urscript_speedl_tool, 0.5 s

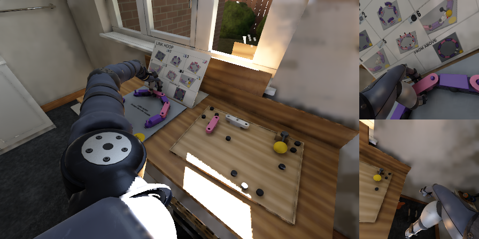R 426 223 90, 0 100 0, 83 0 56, 96, tips 15 -12 123, 21 106 124, 4 106 125, -13 107 122, -28 104 102. L -145 517 791, 2 100 -6, -51 -4 -86, 33, tips 16 -21 124, 24 -69 125, 6 -69 125, -10 -43 56, -22 -42 51. Head 56 43. Camera 1285, 0 68 73, 100 0 0

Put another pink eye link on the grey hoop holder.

speedl(in_tool([0.000, 0.000, 0.000, 0.00, 0.00, 0.00]), a=5) # right
rq_move(0) # right
set_thumb([0.000, 0.000, 0.000]) # right
set_index([0.000, 0.000, 0.000]) # right
set_middle([0.000, 0.000, 0.000]) # right
set_ring([0.000, 0.000, 0.000]) # right
set_little([0.000, 0.000, 0.000]) # right
speedl(in_tool([-0.001, 0.001, 0.001, -0.01, 0.02, 0.01]), a=5) # left
rq_move(208) # left
set_thumb([0.000, 0.000, 0.000]) # left
set_index([0.000, 0.000, 0.000]) # left
set_middle([0.000, 0.000, 0.000]) # left
set_ring([0.000, 0.000, 0.000]) # left
set_little([0.000, 0.000, 0.000]) # left
set_head([0.00, 0.00])
